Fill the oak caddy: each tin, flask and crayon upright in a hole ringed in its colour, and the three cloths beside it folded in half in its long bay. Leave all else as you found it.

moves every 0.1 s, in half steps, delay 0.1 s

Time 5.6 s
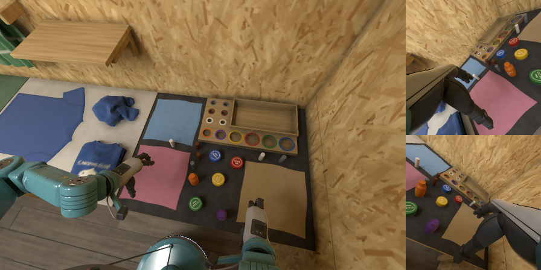C561 R525646260500600500535500594096t515488623i521606624m504606625e522650188 L443647294500600500464500407096t515512623i521394624m504394625e364617287

hold
R493504503500498500500t500506501i500494501m500494500
R486510508500494500500t500511501i500489501m500488500
R474520515500488500500t500511501i500488501m500488500
R463528521500482500500t500512500i500488500m500488500
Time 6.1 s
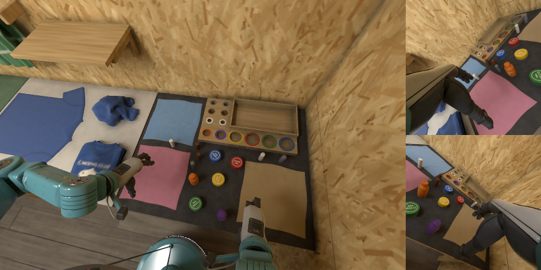C561 R522649262500600500531500595082t515498624i521595626m504596625e521650187 L443647294500600500464500407096t515512623i521394624m504394625e364617287

R453536525500478500500t500503500i500499500m500499500
R447540528500476500500t500509500i500495500m500497500
R453544525500478500500t500503500i500498500m500497500
R466548521502484501500t500505500m500495500
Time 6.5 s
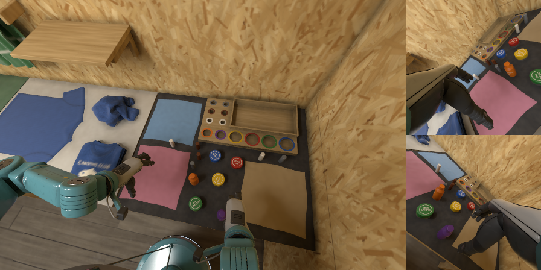C561 R512657267500600499515500599068t515506624i521588626m504591625e518651186 L443647294500600500464500407096t515512623i521394624m504394625e364617287

R478546512502490501500i500497500m500495500
R488540504500494500500t500509500i500495500m500498500
R496530502t501519498i500488499m500495499
R499522502t500501500i500499500m500499500
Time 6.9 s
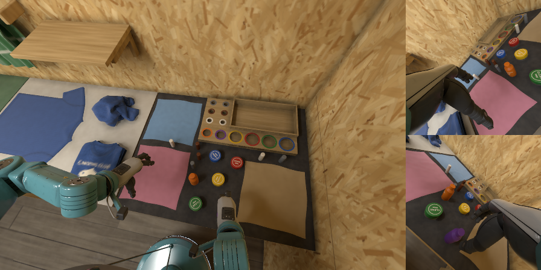C561 R509666269500600499510501599053t515515624i521582625m504586625e516652183 L443647294500600500464500407096t515512623i521394624m504394625e364617287

R500512500t500493500i500503500
hold
R500502500
hold
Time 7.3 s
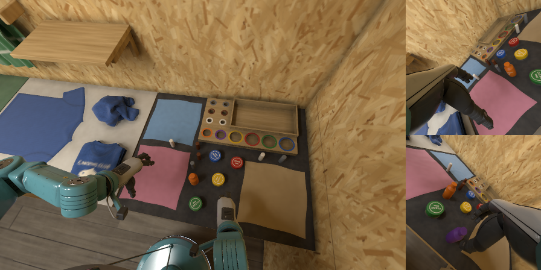C561 R509667269500600500510500599060t515510624i521585625m504585625e516652182 L443647294500600500464500407096t515512623i521394624m504394625e364617287

hold
R500508500
R500518500
R500530500
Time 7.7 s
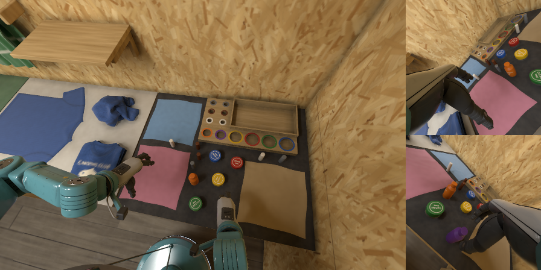C561 R509669269500600500510500599061t515509624i521585625m504585625e516652181 L443647294500600500464500407096t515512623i521394624m504394625e364617287

R497538501
R497540501502500501500
R500540500
R500534500
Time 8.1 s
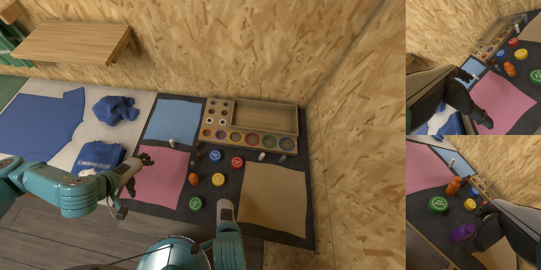C561 R509676269500600500510500599061t515509624i521585625m504585625e515652178 L443647294500600500464500407096t515512623i521394624m504394625e364617287

R500528500
R499520502
R500512500
R500504500
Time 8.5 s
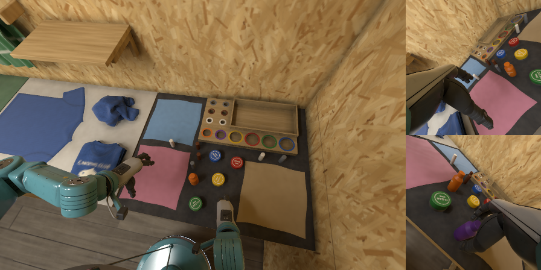C561 R509682270500600500510500599061t515509624i521585625m504585625e514652176 L443647294500600500464500407096t515512623i521394624m504394625e364617287

R500502500
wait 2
Rt500504500i500497500m500497500
Rt500506500i500495500m500495500
Rm500495500
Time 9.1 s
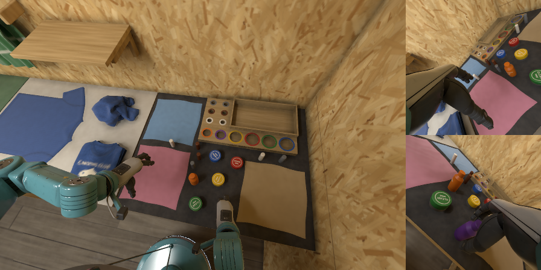C561 R509682269500600500510500599058t515510624i521583625m504584625e514652176 L443647294500600500464500407096t515512623i521394624m504394625e364617287

Rt500505500i500495500m500495500
Rt500504500i500495500m500495500
Rt500504500i500495500m500495500
Rt500504500i500495500m500495500
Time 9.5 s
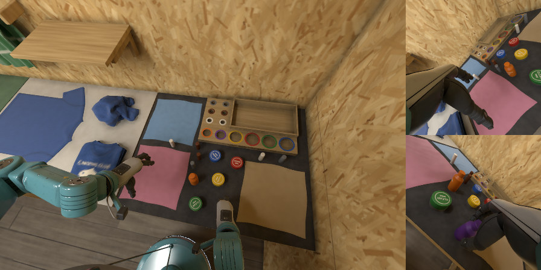C561 R509682270500600500510500599044t516517624i521576626m504577625e514652176 L443647294500600500464500407096t515512623i521394624m504394625e364617287

Rt500504500i500495500m500495500
Rt500504500i500495500m500495500
Rt500504500i500495500m500495500
Rt499504500i500495500m500495500
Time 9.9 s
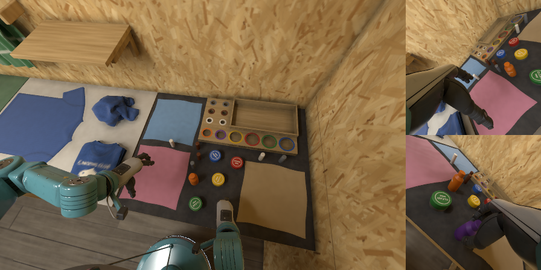C561 R509682270500600500510500599034t516521624i521570626m504570625e514652176 L443647294500600500464500407096t515512623i521394624m504394625e364617287

Rt499504500i500499500m500495500
Rt500499500m500495500
Rm500498500
Rt501508499i500493499m500498499
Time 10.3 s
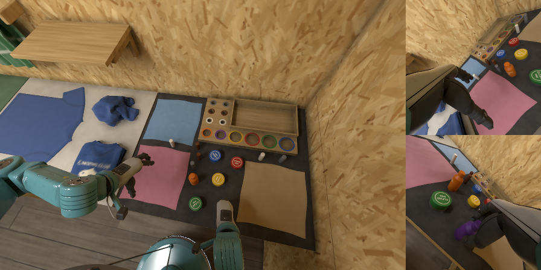C561 R509682270500600500510500599032t515521625i521570626m504566626e514652176 L443647294500600500464500407096t515512623i521394624m504394625e364617287

Rt501516497i500490498m500497499
hold
Rt501515496i499490497m500495498
Ri499489497
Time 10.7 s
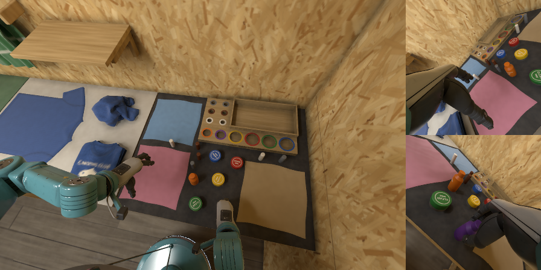C561 R509682270500600500510500599029t515524624i521568626m504566626e514652176 L443647294500600500464500407096t515512623i521394624m504394625e364617287

hold
Rt501515496
Ri500489497
R500494500t501516496i500488497 L506500499500502500500t500495501i500505501m500506500
R500484500 L516500493500506500500t500489501i500511501m500511500
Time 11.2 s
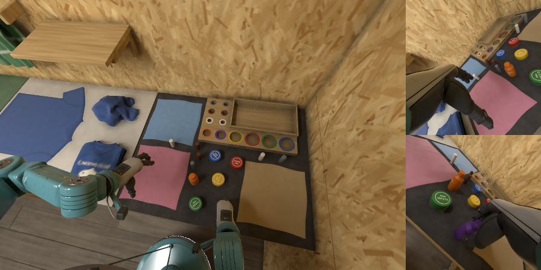C561 R509682269500600500510500599028t515524624i521568625m504566625e514652176 L443647294500600500464500407096t515512623i521395624m504394625e364617287

R500470500t501517496 L531502489500512500500t500489501i500512501m500512500
R500458500m500495498 L544504483500518500500t500495501i500503500m499500500
R503448502t502518496i499487497m500494498 L556508479500520500500t500491501i500504501m500502500
R510438504t502519495i499486496 L568512474500522500500t500498500i500502500m500503500
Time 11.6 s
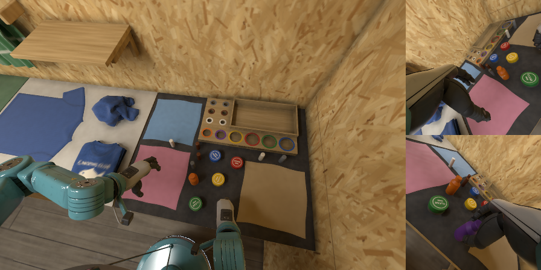C561 R509675269500600500510500599028t515524624i522568625m504566625e515652177 L450648292500600500455500411082t515501625i521405626m504403625e369618288

R521436511 L575516471500524500500i500503500
R533444516 L576516473500524500500t500500499i500502499m500505500e557504503
R544452521 L575516474501524498500t500495500i500502500m500502500e556502502
R552460523 L574518473501524498500t500483500i500510501m500506500
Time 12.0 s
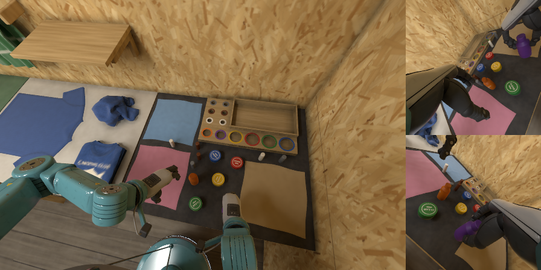C561 R515661273500600501510500599028t515524624i522568626m504565625e520650187 L468652285500600500439500421073t515497625i521410625m504409625e385620289

R557468526 L569526473498524499500t500498500i500502500m500501500
R559470526 L565536475498522499500t500504500i500498500
R558470525 L552552481501518498500i500495499
R555470525 L535564486501512498500
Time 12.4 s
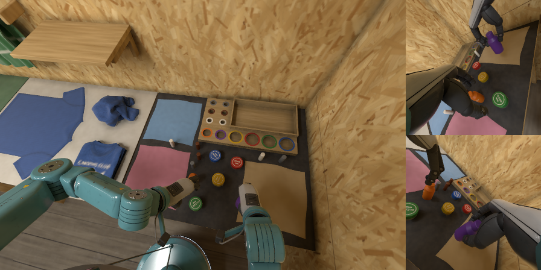C561 R526656277500600500510500600028t515524624i522568626m504565625e526648193 L481658281499600500428499431068t515494625i521411626m504410625e393622287

R549472524 L519568493
R544476521 L509562496498502499500e497518486
R539480517 L503552499e495512490
R532484513 L500544500e494512491
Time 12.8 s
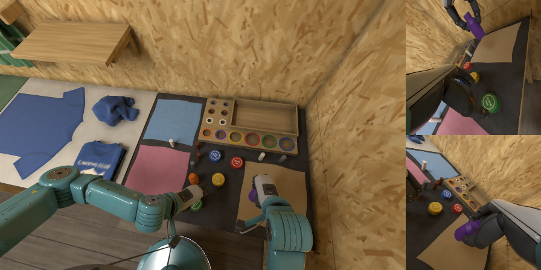C561 R537650283500600500510500600028t515524624i522568626m504565625e533643200 L485673279500600500425499434071t515496625i521410625m504410625e395627283

R522488509 L498534499501500498500
R515490507 L498522499
R510494504 L500512500
hold
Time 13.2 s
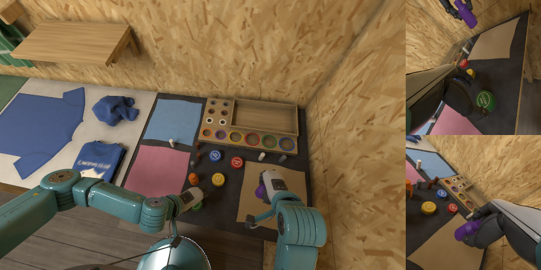C561 R541648284500600500510500599028t515524624i522568626m504565625e535641202 L485678279500600500425500434071t515496625i521410625m504410625e394629281

hold
hold
L499508502
L497518501
L497528501
